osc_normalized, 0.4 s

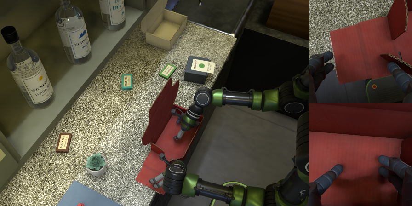R 506 -37 22, 35 1 -94, 17 -98 5, 64, tips 0 -41 146, 12 40 147, -12 40 147. L 464 200 54, 44 -7 -89, -30 -95 -8, 99, tips 0 59 146, 12 -57 147, -12 -57 147. Base. Camera 253 672 1287, 27 -51 -82, -88 -47 0

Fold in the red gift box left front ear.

[0.002, 0.001, -0.001, 0.000, 0.000, 0.000, -0.24, 0.000, 0.000, 0.000, 0.000, 0.000, 0.000, 0.000, 0.000, 0.000, 0.029, -0.293, -0.010, 0.022, 0.312, 0.190, -0.57, 0.000, 0.000, -0.006, 0.000, 0.000, 0.000, 0.000, 0.000, 0.000, 0.000, 0.000, 0.000]
